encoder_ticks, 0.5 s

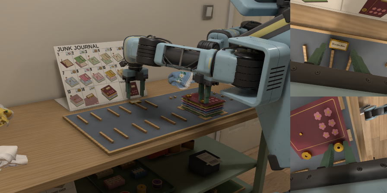R joints 128 -3 -97 100 97 -81 17, 368 96 88, 0 0 -100, -100 9 0, 24. L joints 123 26 -105 58 -80 82 -153, 655 244 54, -2 0 -100, -6 -100 0, 62. Torso joints 367. Base. Camera -486 1040 514, 76 -57 -32, -59 -81 3
3504,2017,939,3184,3148,1125,2241,24,3450,2344,855,2704,1141,2976,308,62,367,0,0,2048

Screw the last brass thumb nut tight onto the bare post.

3526,2013,913,3182,3166,1156,2945,0,3448,2343,854,2701,1141,2975,306,62,368,0,0,2048
